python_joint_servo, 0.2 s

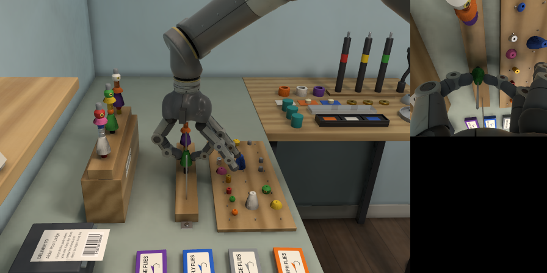R joints -39 55 -50 93 31 66 123, 652 49 56, 0 0 -100, -98 -18 0, 19, tips 0 -23 158, 30 117 163, 0 19 161, -30 116 164. Torso joints 734. Camera 370 827 538, 26 -85 -45, -95 -30 2
arm.servo_j([-0.675, 0.958, -0.869, 1.625, 0.539, 1.147, 2.154])
arm.gripper.move(0.019)
arm.move_thumb(0.000, -0.023, 0.158)
arm.move_index(0.030, 0.117, 0.163)
arm.move_middle(0.000, 0.019, 0.161)
arm.move_ring(-0.030, 0.116, 0.164)
torso.move(0.734)

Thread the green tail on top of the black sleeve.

arm.servo_j([-0.696, 0.900, -0.908, 1.617, 0.463, 1.218, 2.162])
arm.gripper.move(0.026)
arm.move_thumb(0.000, -0.026, 0.158)
arm.move_index(0.030, 0.118, 0.162)
arm.move_middle(0.000, 0.023, 0.161)
arm.move_ring(-0.030, 0.118, 0.163)
